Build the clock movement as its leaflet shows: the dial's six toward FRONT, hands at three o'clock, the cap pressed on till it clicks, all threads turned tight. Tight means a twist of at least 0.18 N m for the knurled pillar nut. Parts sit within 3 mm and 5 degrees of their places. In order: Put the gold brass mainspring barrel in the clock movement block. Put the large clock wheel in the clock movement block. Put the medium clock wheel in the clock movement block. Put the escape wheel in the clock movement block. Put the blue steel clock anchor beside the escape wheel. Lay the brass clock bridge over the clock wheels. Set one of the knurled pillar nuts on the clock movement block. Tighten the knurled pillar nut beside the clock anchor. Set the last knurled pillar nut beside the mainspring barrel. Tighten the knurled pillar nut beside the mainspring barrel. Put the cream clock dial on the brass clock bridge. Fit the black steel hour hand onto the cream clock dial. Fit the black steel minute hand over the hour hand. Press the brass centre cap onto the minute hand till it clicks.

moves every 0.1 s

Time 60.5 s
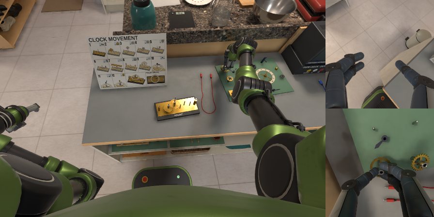C563 R597687420500600500507500400000t500491646i512508647m488506647e573611322 L356642313459584536566500575067t500543645i512459647m488459647e427649249

Rt500507497i500496498m500495497
Rm500495498
R500498499t500506498
R500497499
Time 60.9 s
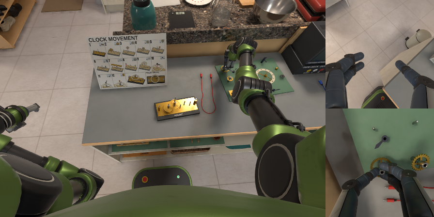C563 R597687420500600500507500400000t500492645i512508647m488506647e573611322 L356642313459584536566500575067t500543645i512459647m488459647e427649248

R500496499
R500495498
R500494498
R500493498
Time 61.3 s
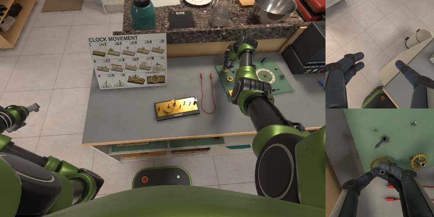C563 R597686420500600500507500400000t500492646i512508647m488506647e573612321 L356642313459584536566500575067t500543645i512459647m488459647e427649248

R500491499
R499490499
R499489499
R499486499
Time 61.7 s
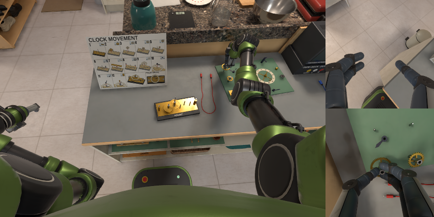C563 R597683420500600500507500400000t500492646i512508647m488506647e572613321 L356642313459584536566500575067t500543645i512459647m488459647e427649248

R500485498
R500487498
R500492498
R500495499
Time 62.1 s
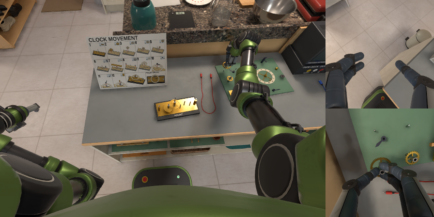C563 R597679420500600500507500400000t500492646i512508647m488506647e572614320 L356642313459584536566500575067t500543645i512459647m488459647e427649248

hold
hold
hold
R497494496504499500500
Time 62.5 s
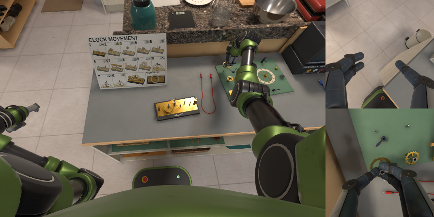C563 R597679420500600500507500400000t500492646i512508647m488506647e572614320 L356642313459584536566500575067t500543645i512459647m488459647e427649248

R493489492508497499500
R483485482512494498500
R473484473514493497500
R462485462515492496500
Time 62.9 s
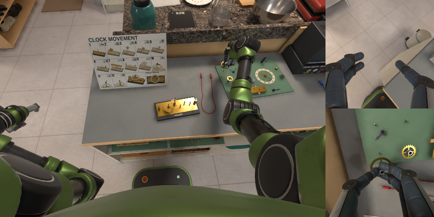C563 R590674414503599515514514402000t500492646i512508647m488506647e568627308 L356642313459584536566500575067t500543645i512459647m488459647e426649248

R455485456515492496500
R450485452514491497500
R449485452512491498500
R449486452509491498500
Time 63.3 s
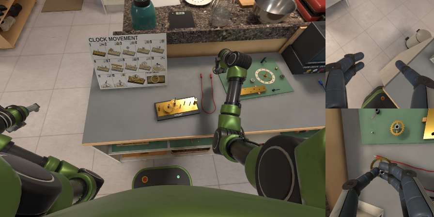C563 R573669398504595532525530408000t500492646i512508647m488506647e558642286 L356642314459584536566500575067t500543645i512459647m488459647e427649249

R449487452506491498500
R449487452502491499500
R449487453500491499500
R449486453497492499500
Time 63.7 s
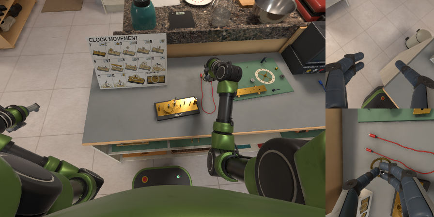C563 R555664382503594535535532412000t500492646i512508647m488506647e552648268 L356642314459584536566500575067t500543645i512459647m488459647e427649249

R449486453494492500500
R449486454491491500500
R450487454488491500500
R450488455485491499500
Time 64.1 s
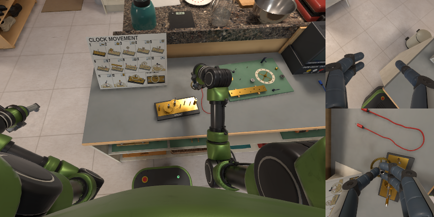C563 R537659366501597525544522413000t500492646i512508647m488506647e550649260 L356642314459584536566500575067t500543645i512459647m488459647e427649249

R452489457482492499500
R458492463481492499500
R465497470482492499500
R477502480484494500500
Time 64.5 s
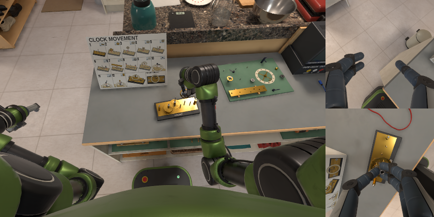C563 R522657353501600504553503415000t500492646i512508647m488506647e547649264 L356642314459584536566500575067t500543645i512459647m488459647e427649249

R487505489487496500500
R495505495492497500500
hold
hold
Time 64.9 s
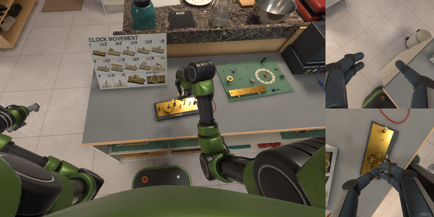C563 R520659351501600495556496417000t500492646i512508647m488506647e546648267 L356642314459584536566500575067t500543645i512459647m488459647e427649249

hold
R501499499
hold
hold
R502499499
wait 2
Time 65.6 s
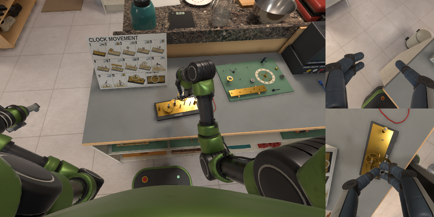C563 R520659351501600495556496417000t500492646i512508647m488506647e546648268 L356642314459584536566500575067t500543645i512459647m488459647e427649249

R501500499
hold
hold
R501503499
R501508499
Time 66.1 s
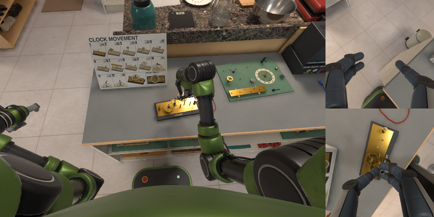C563 R520660351501600495556495417000t500492646i512508647m488506647e546648267 L356642314459584536566500575067t500543645i512459647m488459647e427649249

R501514499499500500500
R501518499
R500520500
R500521500
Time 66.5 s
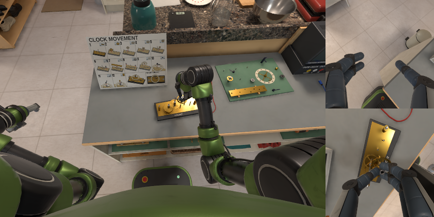C563 R520666351501600494556495417000t500492646i512508647m488506647e547649265 L356642314459584536566500575067t500543645i512459647m488459647e427649249

R500519499
R501516499
R501510499
R501507499
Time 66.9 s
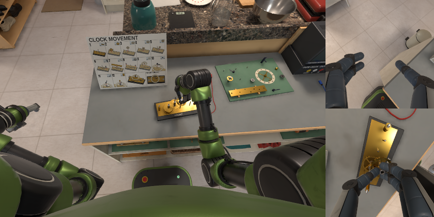C563 R520672351501600494556495417000t500492646i512508647m488506647e547649262 L356642314459584536566500575067t500543645i512459647m488459647e427649249

R501505499
R501505499
hold
R501502499
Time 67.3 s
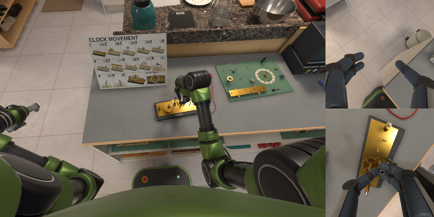C563 R520673351501600494556495417000t500492646i512508647m488506647e547649262 L356642314459584536566500575067t500543645i512459647m488459647e427649249

hold
hold
hold
R500504499
R500510499501500500500
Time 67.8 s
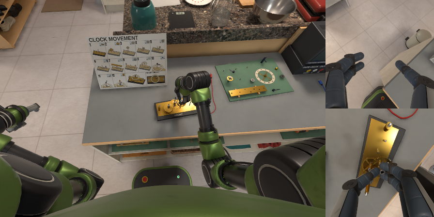C563 R520674351501600494556495417000t500492646i512508647m488506647e547649261 L356642314459584536566500575067t500543645i512459647m488459647e427649249

R500516499
R501519499
R501520499
R501519499 L501499499
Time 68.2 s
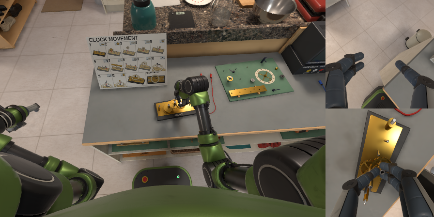C563 R520681351501600495556495417000t500492646i512508647m488506647e548650259 L356642314459584536566500575067t500543645i512459647m488459647e427649249

R501515499
R501511499
R501506499
hold
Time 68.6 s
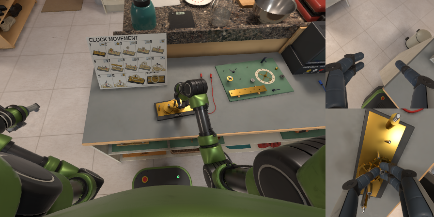C563 R520685351501600495556495417000t500492646i512508647m488506647e548650257 L356642314459584536566500575067t500543645i512459647m488459647e427649249

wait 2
Rt500504498i500497498m500497498
Rt500498499i500503499m500503499
Rt500491500i500508500m500510500
Rt500489500i500509500m500512500
